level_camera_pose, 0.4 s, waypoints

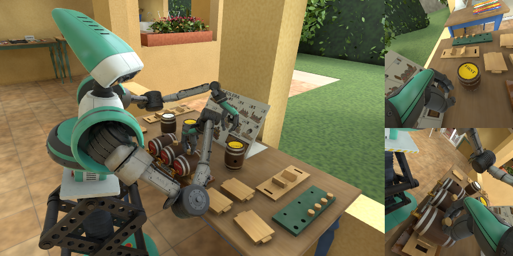R -2 566 927, 0 100 1, -63 -1 77, 16, tips 14 31 124, 23 61 125, 6 63 125, -10 43 56, -22 42 51. L 186 550 1111, -16 96 -22, -95 -9 30, 16, tips 15 -31 124, 24 -62 125, 6 -62 125, -10 -40 66, -21 -39 60. Base. Camera 712, 1 44 90, 100 -2 0
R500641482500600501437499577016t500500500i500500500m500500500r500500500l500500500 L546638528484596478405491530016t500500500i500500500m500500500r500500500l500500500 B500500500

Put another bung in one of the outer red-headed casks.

R500642482499600500437500577018t500499500i500501500m500501500r500499500 L546638528485596477405492530016i499500500
